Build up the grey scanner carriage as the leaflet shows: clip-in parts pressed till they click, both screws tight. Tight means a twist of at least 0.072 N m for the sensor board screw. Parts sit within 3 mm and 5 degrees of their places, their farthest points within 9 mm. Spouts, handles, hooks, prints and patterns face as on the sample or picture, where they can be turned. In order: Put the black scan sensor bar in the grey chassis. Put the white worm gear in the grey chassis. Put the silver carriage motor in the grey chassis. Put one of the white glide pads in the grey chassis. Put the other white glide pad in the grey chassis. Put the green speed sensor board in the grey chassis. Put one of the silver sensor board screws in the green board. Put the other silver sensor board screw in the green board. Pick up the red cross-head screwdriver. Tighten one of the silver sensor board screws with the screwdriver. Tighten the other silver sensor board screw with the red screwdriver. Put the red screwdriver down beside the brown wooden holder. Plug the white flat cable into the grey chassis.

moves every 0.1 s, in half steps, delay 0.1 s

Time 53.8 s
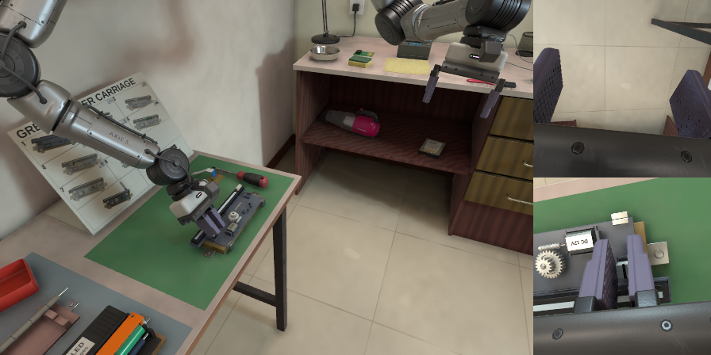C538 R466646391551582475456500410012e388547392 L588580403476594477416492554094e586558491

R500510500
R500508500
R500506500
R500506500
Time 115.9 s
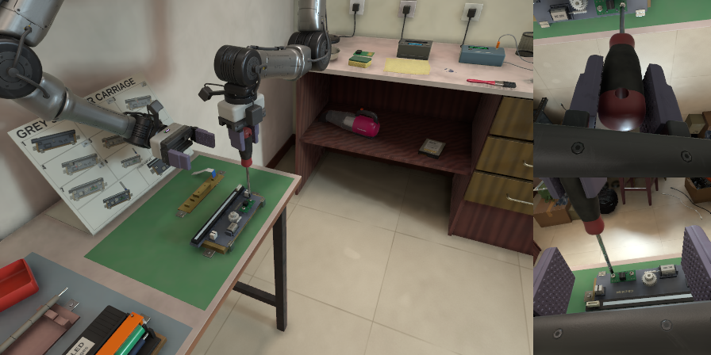C538 R458611421590509457457500410093e384547395 L483607421500600501560500580033e526575488

L500500500500388500500e441498530
L500498500500402500500e472498514
L502498498500426498500e496500503
L502504498500458500500e508502497
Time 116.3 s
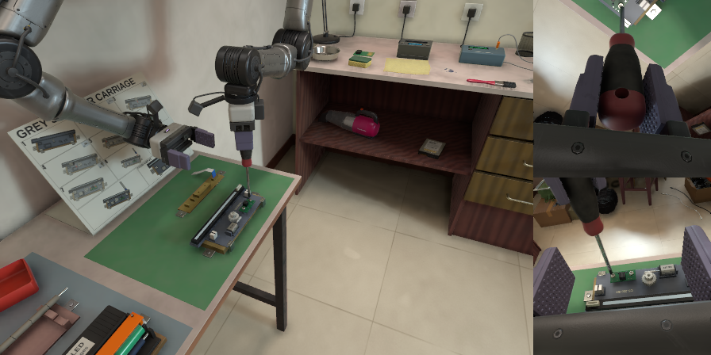C538 R457611421590509457457500410093e384547395 L483607421500600500490499599033e515576495

R500500500 L498510500
L500512500e512500498
L500510500500506500500e514500496
L500506500500528500500e525502489
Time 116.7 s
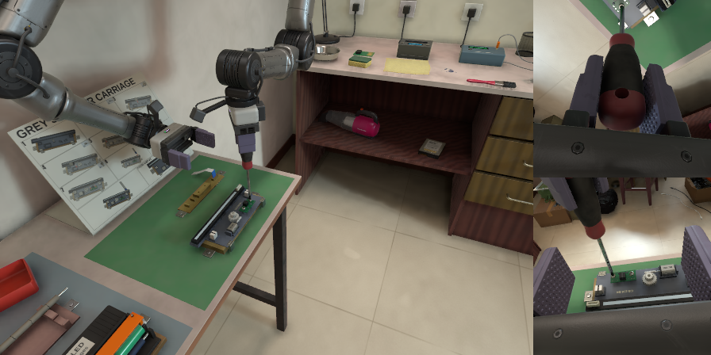C538 R458611421590509457457500410093e384547395 L484609421500600500478500598033e517576494

L498504500500556500500
L498502500498586500500
L498502500498606500500e570494461
L498502500500616500500
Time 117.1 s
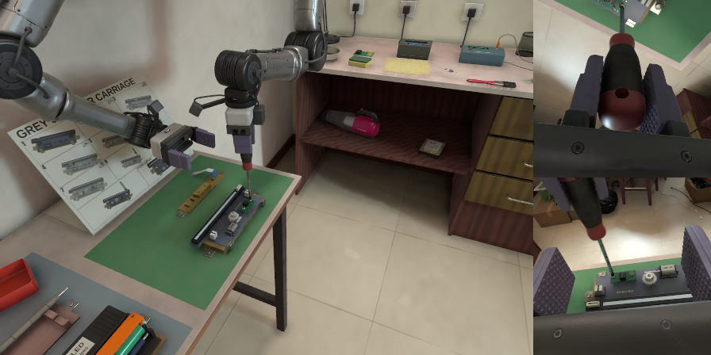C538 R458611421590509457457500410093e384547395 L483609421500600500524500597033e524576490

L498502500500618500500
L498502500500616500500
L498502502498616502500e564476447
L498502502498616502500
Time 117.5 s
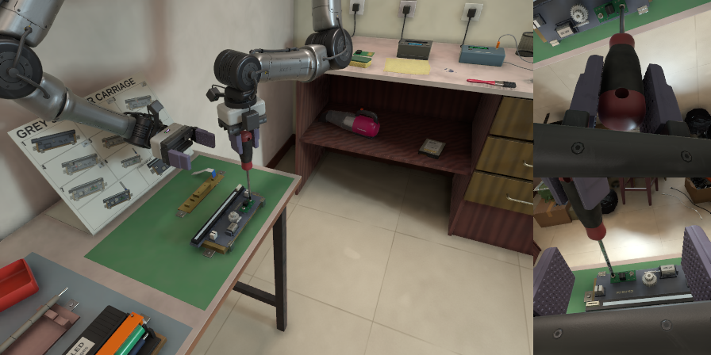C538 R458611421590509457457500410093e384547395 L483609421501600500589499546033e538573480

L498502502498616502500
L496502501500616500500
L496502501500616500500
L498502502500616502500e541458444
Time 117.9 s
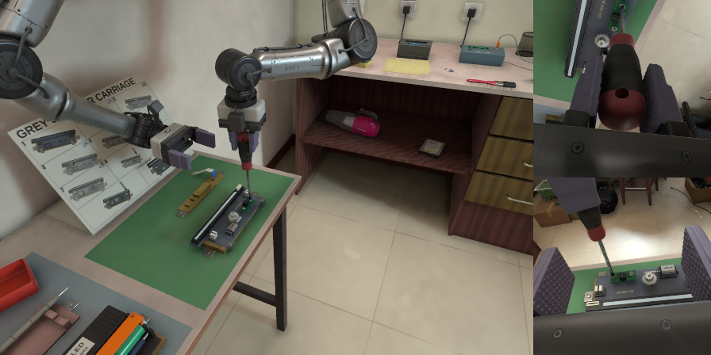C538 R458611421590509457457500410093e384547395 L483609421501600500593499464033e549567469

L498502502498616502500
L498502502500616502500e526462454
L498502502500614500500
L498502502500614500500
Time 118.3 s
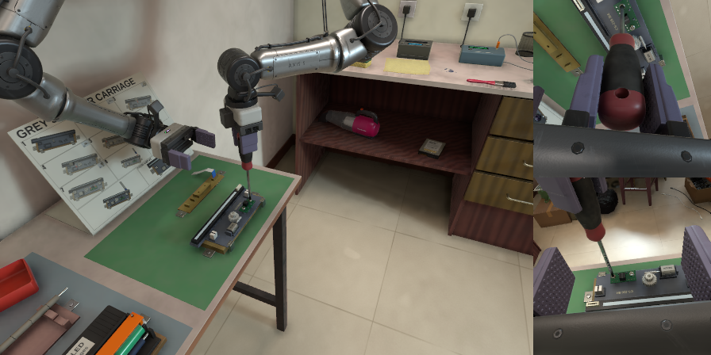C538 R458611421590509457457500410093e384547395 L484609421500600500535500406033e556558457

L498502502500616502500
L498502502500616500500
L498502502500616500500
L500502502500616500500
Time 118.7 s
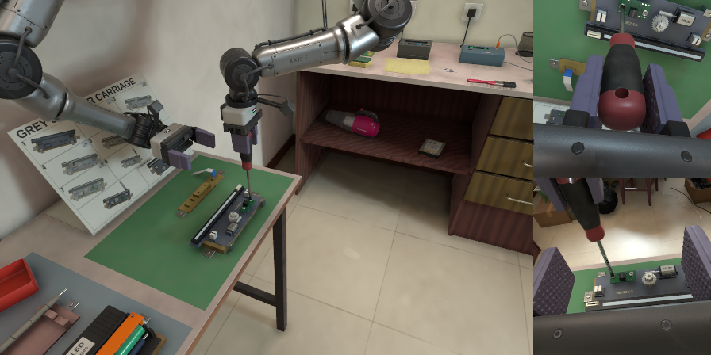C538 R458611421590509457457500410093e384547395 L484609421500600499453499412033e560548447

L500502500500616500500
L500502500500616500500
L498502500500616500500
L498502500500616500500
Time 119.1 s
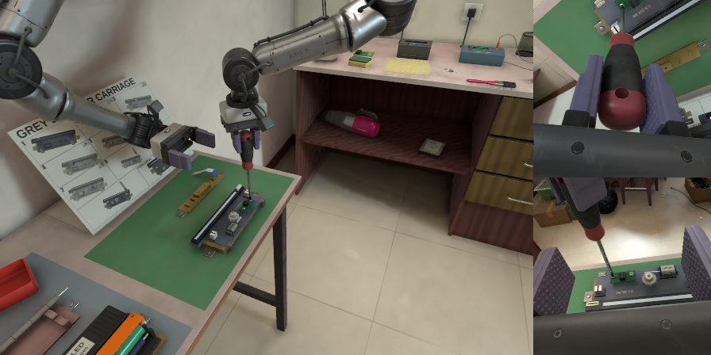C538 R458611421590509457457500410093e384547395 L484609421499600500403499476033e560537438

L498502500500616500500
L498502500500616500500e485468476
L498502500500616500500e488478483
L498502500500618500500
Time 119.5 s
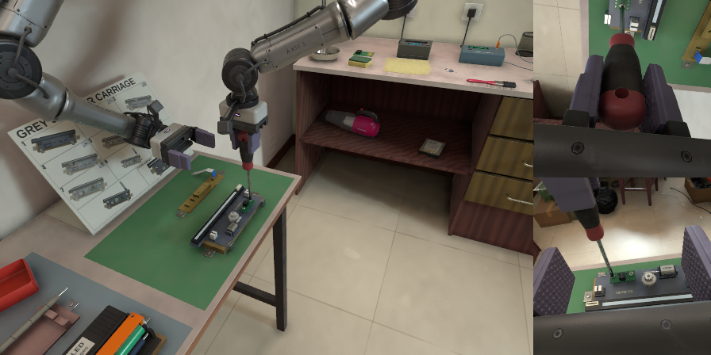C538 R458611421590509457457500410093e384547395 L484609421499600500418499557033e557528431

L498502500500614500500
L498502500500596500500
L498502500500576500500
L498502500500544500500
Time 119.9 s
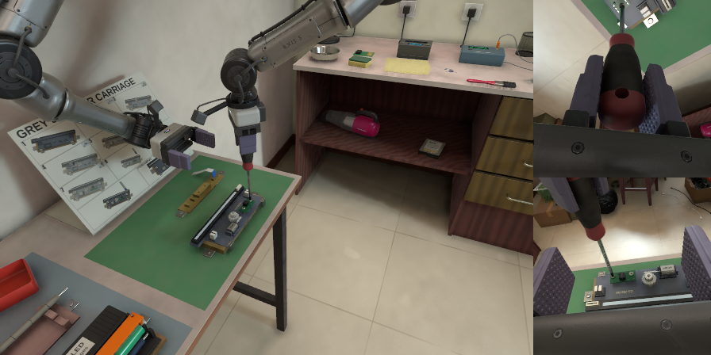C538 R458611421590509457457500410093e384547395 L484609421499600500479499598033e553520426

hold
hold
hold
L498492500500500500500
L498484500500496500500
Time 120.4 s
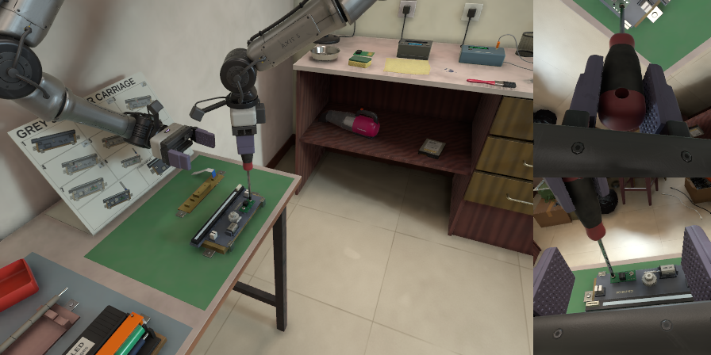C538 R458611421590509457457500410093e384547395 L484609421499600500492499600033e552518425

L498484500500472500500e513514510
L500492500500442500500e526542527
L500498502500412500500e526554533
L500500500500394500500
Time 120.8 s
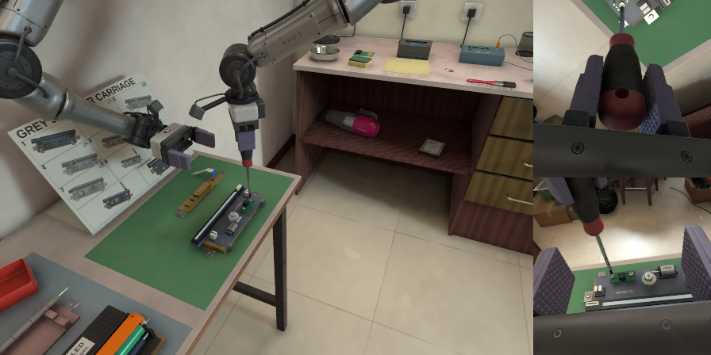C538 R458611421590509457457500410093e384547395 L484607421499600501472499596033e555521427

L500500500500386500500
L502500500500384500500
L500500502500386500500
L500500502500384500500
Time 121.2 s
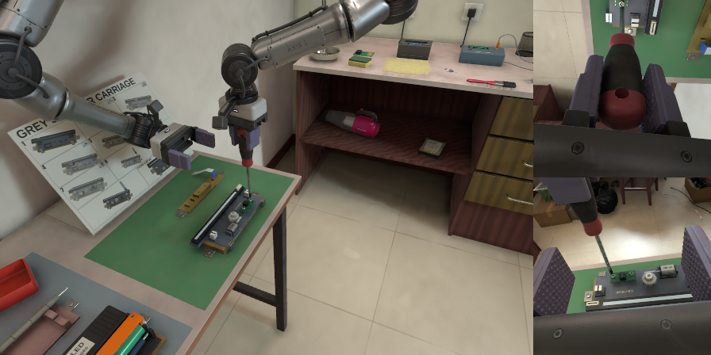C538 R458611421590509457457500410093e384547395 L484607421499600500411499546033e559532434

L498500502500384500500
L498500500500386500500
L498500500500384500500
L500500500500384500500
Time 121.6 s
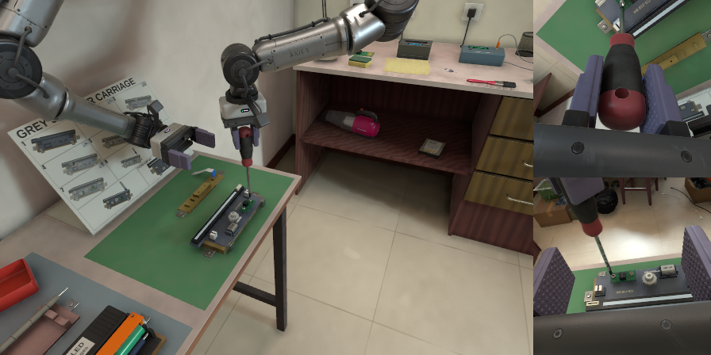C538 R458611421590509457457500410093e384547395 L484607421499600500406499465033e561543443

L500500502500384500500
L498498500500384500500
L498500500500384500500e483542543
L498500500500386500500
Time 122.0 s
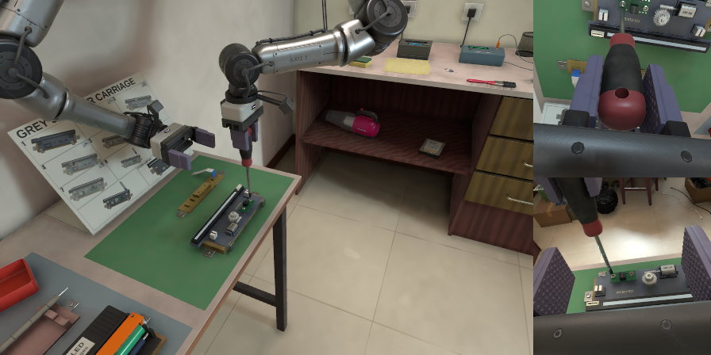C538 R458611421590509457457500410093e384547395 L484607422500600499465499406033e559553453

L498500500500386500500
L498500500500384500500
L498500498500384500500
L500498498500384500500
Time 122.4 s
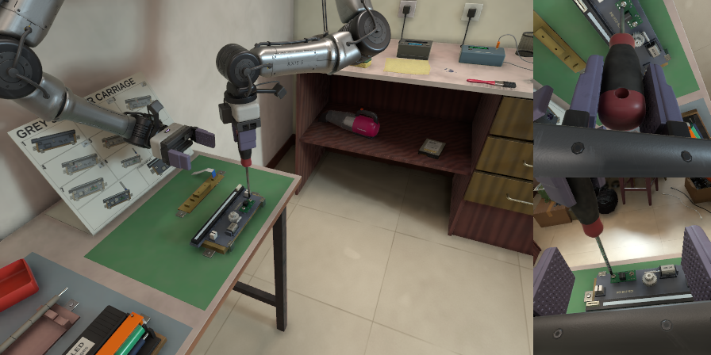C538 R458611421590509457457500410093e384547395 L483607422500600500546500411033e553562463

L498498498500384500500
L498500500500384500500
L498500498500384500500e448528551
L500500498500384500500
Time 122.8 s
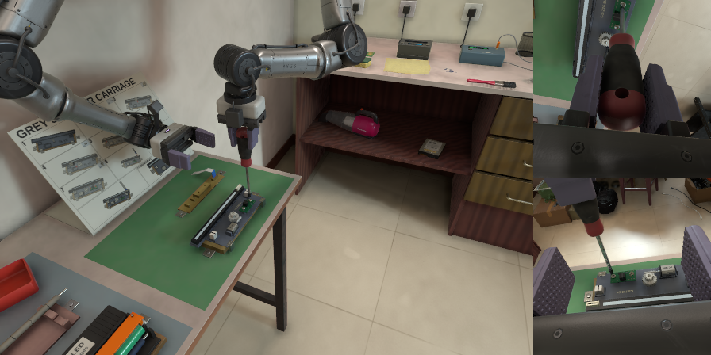C538 R458611421590509457457500410093e384547395 L483607421500600500597500476033e544570475

L502498498500386500500
L500500500500386500500
L500500500498384500500e431512545
L500498498500384500500
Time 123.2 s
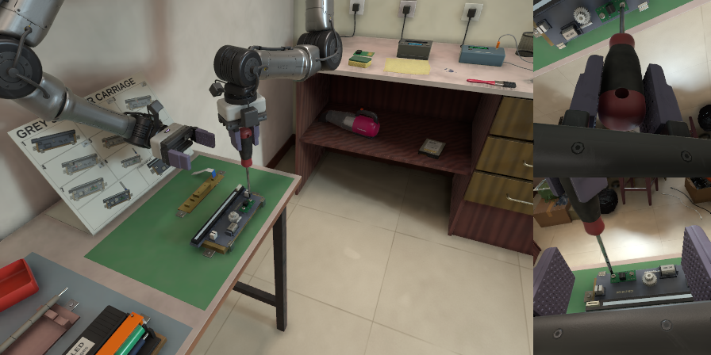C538 R458611421590509457457500410093e384547395 L483607421500600501583500556033e531575486

L500498498500386500500
L500498500500388500500e439500530
L500500500500402500500e476500513
L502500498500424500500e496500503
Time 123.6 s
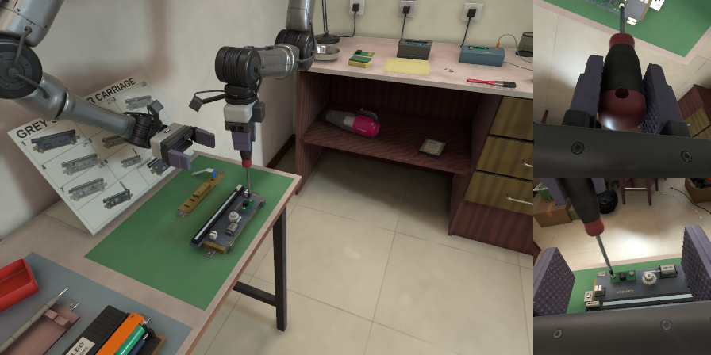C538 R457611422590509457457500410093e384547395 L483607421499600501513499599033e516576494

L500504498500458500500e508500497
L498508500
L500512500e512502498
L500510500500504500500e512500496
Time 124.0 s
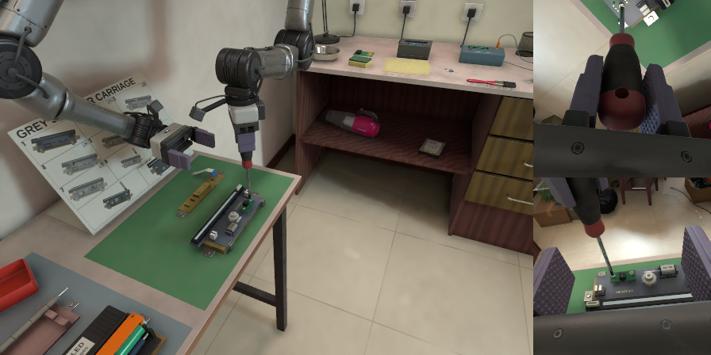C538 R457611421590509457457500410093e384547395 L483608421499600501478499597033e517576494

L500506500500528500500e525500491
L498502500500556500500
L498502500500586500500
L498502500498606500500e570496461
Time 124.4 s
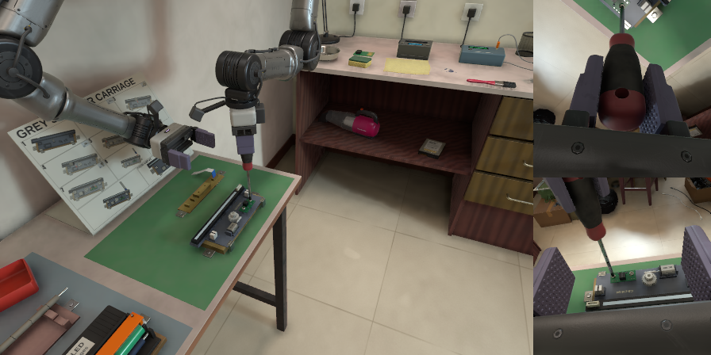C538 R458611421590509457457500410093e384547395 L483609421500600500497500600033e521576492

L500502500500616502500
L498502500500618500500
L496502501498616500500e566480449
L498502502498614500500
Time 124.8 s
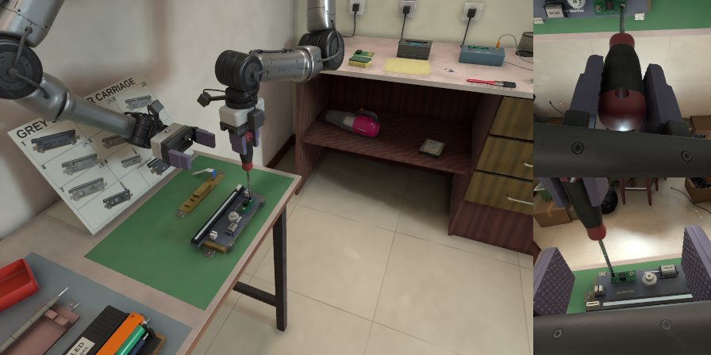C538 R458611421590509457457500410093e384547395 L483609421500600501571499571033e535574483

L498502502500616502500
L498502502500616500500
L498502502500614500500e547464445
L498502502500616502500
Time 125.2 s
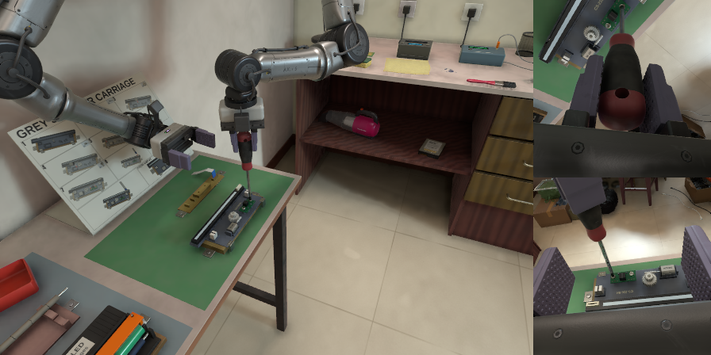C538 R458611421590509457457500410093e384547395 L483609421501600500600499495033e547568471

L498502502500616502500
L498502502500616502500
L498502502500616500500
L498502502500616500500
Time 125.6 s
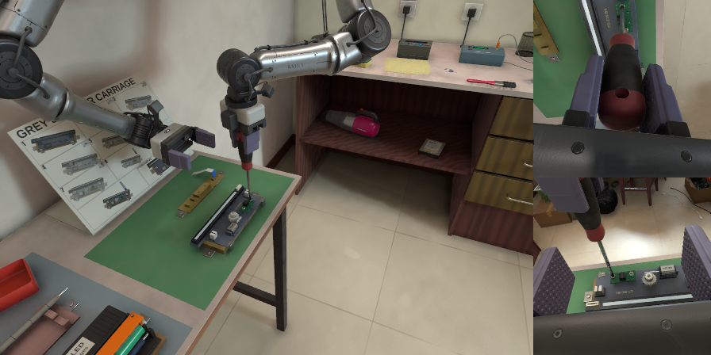C538 R458611421590509457457500410093e384547395 L484610421500600500562500422033e555560460

L498502502500616500500
L498502502500616502500
L498502502500616502500
L498502502500616500500
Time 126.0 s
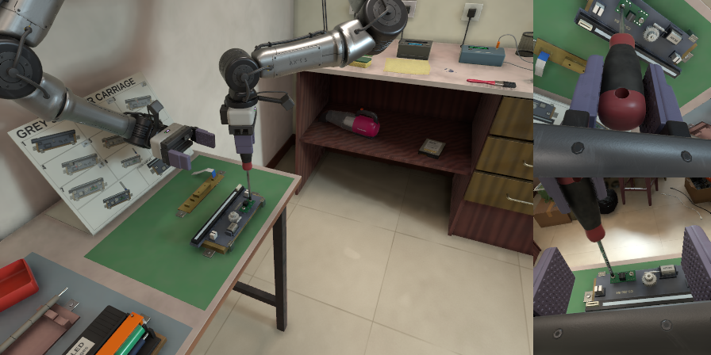C538 R458611421590509457457500410093e384547395 L484610421500600499483499401033e559550449

L498504502500616500500
L498504500500616500500
L500504500500616500500
L498504500500616500500
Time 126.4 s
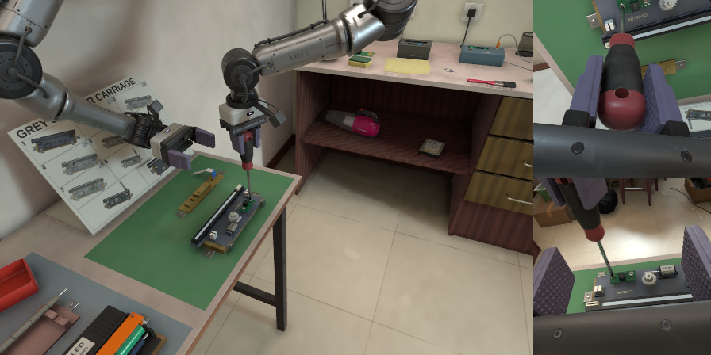C538 R458611421590509457457500410093e384547395 L484610421499600500415499447033e560539440

L498504500500616500500
L498504502500616500500
L498504502500616500500e487474479
L498504500500616500500e488482485
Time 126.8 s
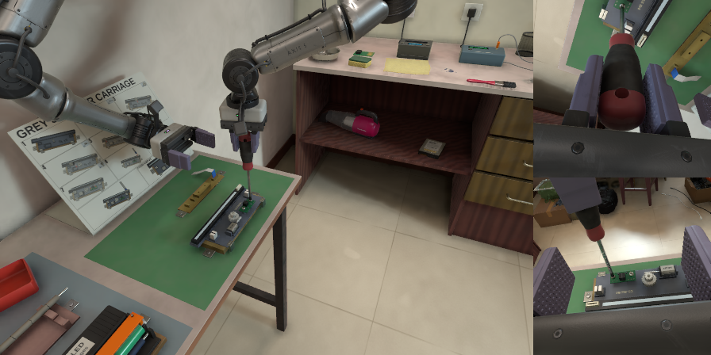C538 R458611421590509457457500410093e384547395 L484610421499600500404499529033e557529432

L498504500500616500500
L498504500500612500500
L498504502500598498500
L496504503498576498500
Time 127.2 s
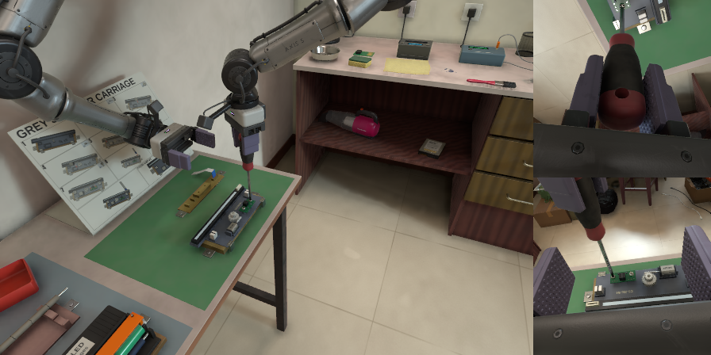C538 R458611421590509457457500410093e384547395 L484610421499600501457499590033e554522427

L498504502500544500500
L498504500500516500500
hold
hold
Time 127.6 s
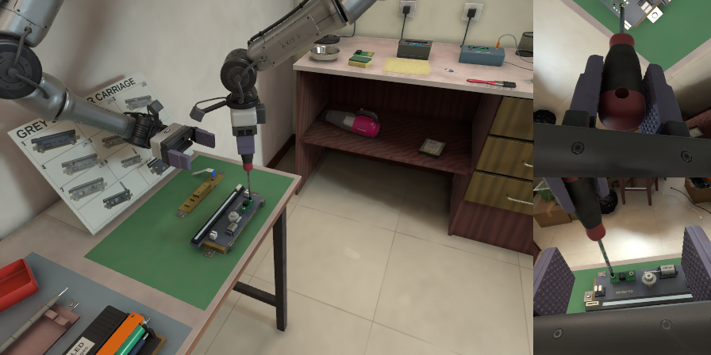C538 R458611421590509457457500410093e384547395 L484610421499600500491500600033e552518425

L500492500
L500484500500496500500
L498484500500472500500e513514510
L496492499500442500500e526544527
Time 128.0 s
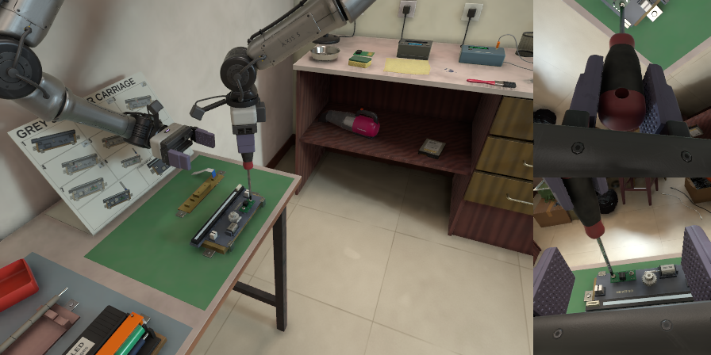C538 R458611422590509457457500410093e384547395 L484608421500600500491500600033e552517424

L498498500500414500500e526556533
L502500502500396500500
L500500502500386500500
L500500500500384500500
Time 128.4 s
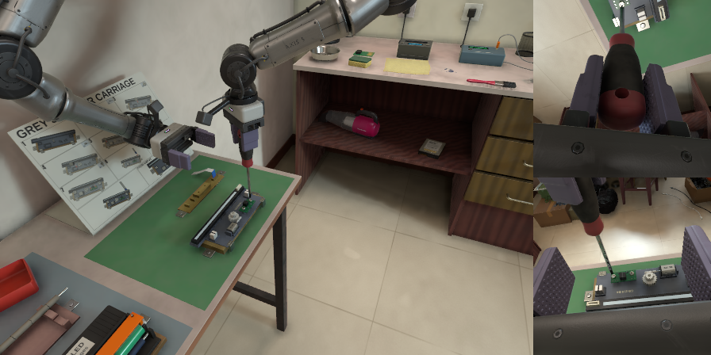C538 R458611422590509457457500410093e384547395 L484607421500600500439500579033e557527430

L500500500500384500500
L500500500500384500500
L500500502500384500500
L498500502500384500500
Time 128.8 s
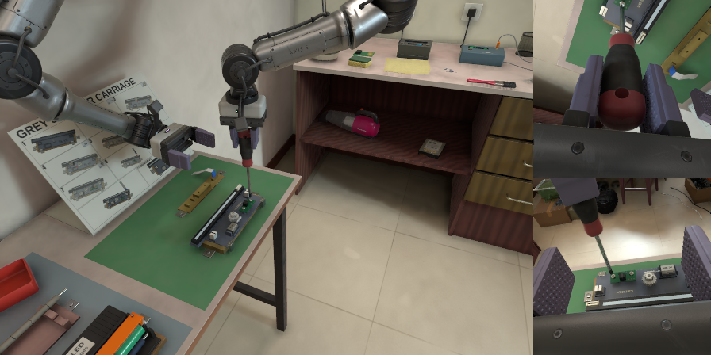C538 R458611421590509457457500410093e384547395 L484607421499600500400499506033e560537438

L498500502500384500500
L498500500500384500500
L498500500500384500500
L498500500500386500500
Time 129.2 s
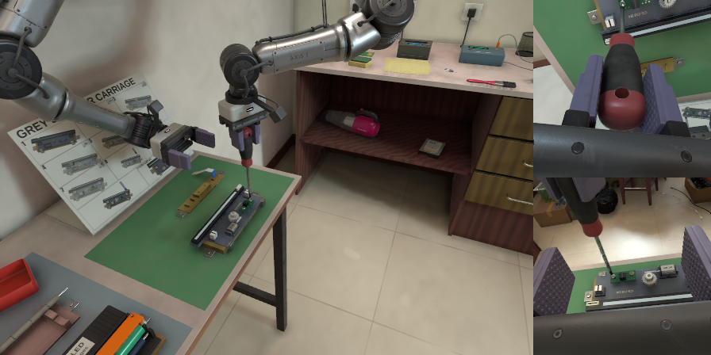C538 R458611421590509457457500410093e384547395 L484607421500600500430499429033e560548448

L500500500500386500500e483540543
L498498500500384500500
L498498500500384500500
L498500500500384500500
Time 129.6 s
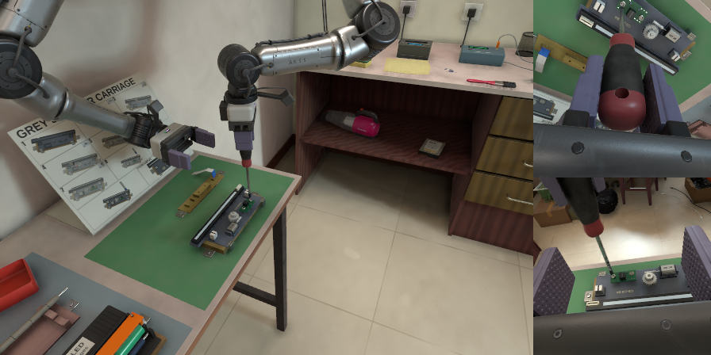C538 R458611421590509457457500410093e384547395 L483607421500600500506500400033e557558458

L500500498500384500500
L500500498500384500500
L498500500500386500500
L498500500500386500500e452530551
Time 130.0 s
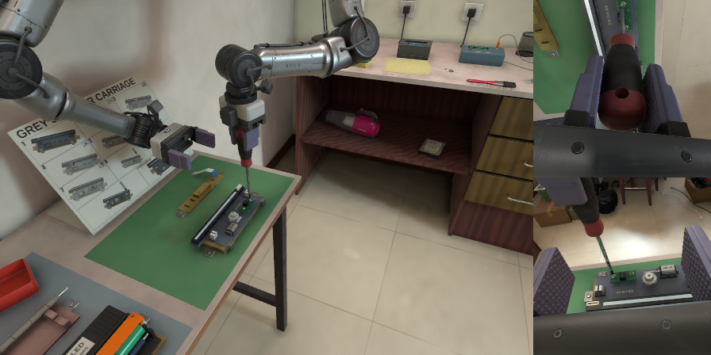C538 R458611421590509457457500410093e384547395 L483607421500600500579500439033e549567469

L498500498500384500500
L499498496500384500500
L500500500500384500500
L500498500500386500500e437518546
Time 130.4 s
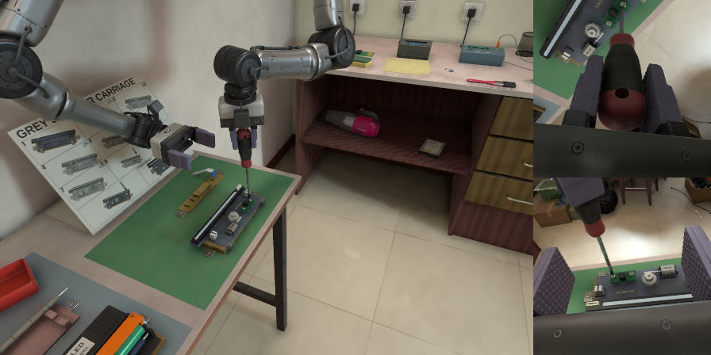C538 R458611421590509457457500410093e384547395 L483607421500600500598500518033e538573480

L500498498500386500500
L502498498500384500500
L500500500500384500500e425502542
L500500500500388498500e441498530
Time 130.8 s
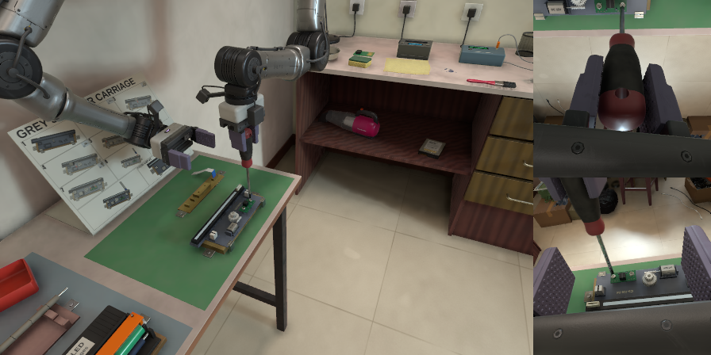C538 R458611421590509457457500410093e384547395 L483607421500600501552500586033e523576490

L500498498500404498500e474498514
L502500500500424500500e495500505
L500504500498458500500e508502499
L500510500e514502496
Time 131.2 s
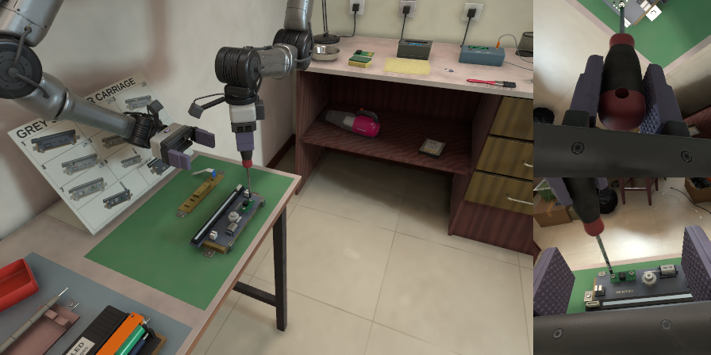C538 R458611421590509457457500410093e384547395 L484607421500600501484499599033e516576494

L500512500500498500500e512502496
L500510500500504500500e510500497
L500506500500528500500
L500502498500558500500
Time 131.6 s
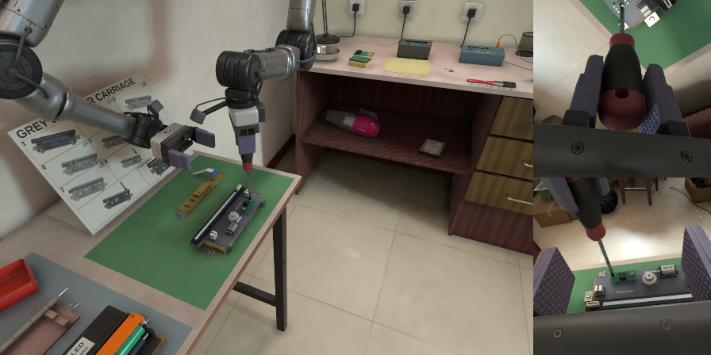C538 R458611421590509457457500410093e384547395 L484610421500600500479500598033e518576494

L500502498500586500500
L498502500500606500500e569496459
L498502500498616500500
L498502500498618500500
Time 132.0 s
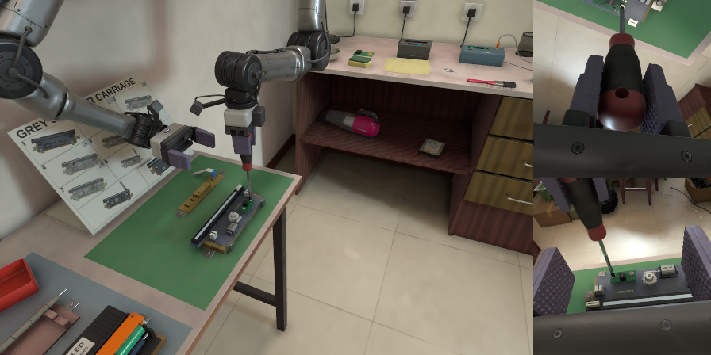C538 R458611421590509457457500410093e384547395 L483610421500600501534499594033e528575488

L498502500498616500500e566478451
L498502500498616500500
L498502502498614500500
L498502502498616500500
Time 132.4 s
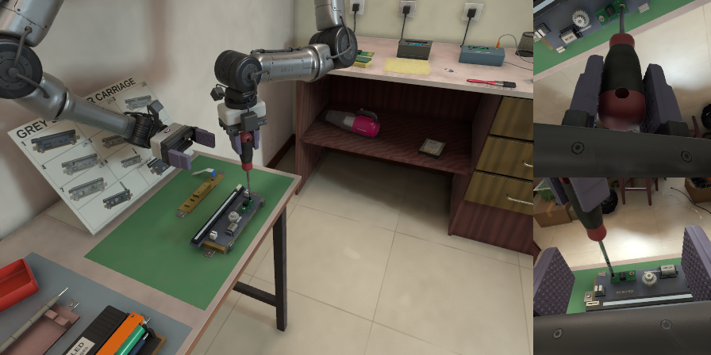C538 R458611421590509457457500410093e384547395 L483610421500600500593499536033e542571477

L498502500500616500500e549464443
L498502500500616500500
L498502502500616502500
L498504502500616502500
